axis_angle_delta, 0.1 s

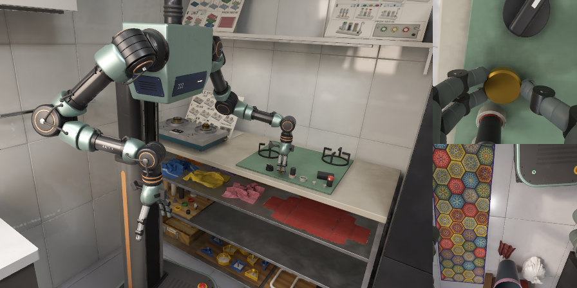R 152 -276 868, 0 0 -100, 0 100 0, 126, tips 0 -75 146, 12 74 147, -12 74 147. L 399 469 820, 0 0 -100, -2 100 0, 29, tips 0 23 145, 12 -23 146, -12 -24 146. Base. Camera 649 -949 1446, -38 86 -34, 91 42 5

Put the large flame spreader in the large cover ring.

right position: 0.0 0.0 0.0; index: 0.0 0.0 0.0; middle: 0.0 0.0 0.0
left position: 0.0 0.1 3.1; rotation: 0.10 -0.72 -0.69 0.1; gripper: 1.4; thumb: 0.0 -1.7 -0.6; index: 0.0 1.4 -0.4; middle: 0.0 1.4 -0.4
base: 0.0 0.0 0.0
